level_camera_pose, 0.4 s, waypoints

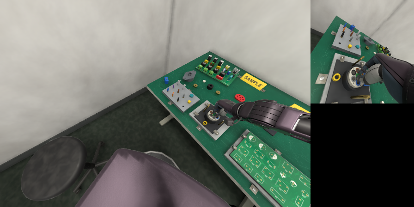R 284 437 224, 0 100 0, -11 0 99, 0, tips 13 32 105, 14 47 106, 5 37 58, -8 35 51, -18 34 47. Base. Camera 1255, 0 84 54, 100 0 0
R571609306500600500489500599000t500500500i500500500m500500500r500500500l500500500 B500500500

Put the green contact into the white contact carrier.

R571609306500600500489500599005t500493500i499506500
